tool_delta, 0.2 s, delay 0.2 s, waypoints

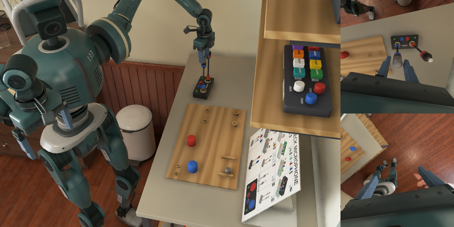R -339 619 567, 0 100 0, -60 0 -80, 110. L 105 920 1316, 0 100 0, 60 0 80, 35. Base. Camera 1152, -4 69 72, 100 6 0

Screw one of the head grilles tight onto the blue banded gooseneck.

R500500501 L501500500499499388500 B500500500
